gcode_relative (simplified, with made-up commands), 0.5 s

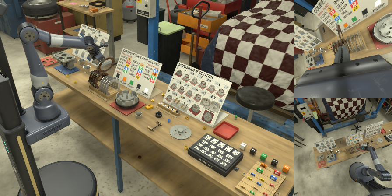R 493 -38 300, 58 25 -77, -9 -93 -37, 2. Base. Camera -509 -1438 1099, 60 59 -55, 70 -72 0

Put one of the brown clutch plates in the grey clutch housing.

G91 G1 X-6.6 Y-65.7 Z-31.4 A18.9 B-3.6 C-6.6 S0.4
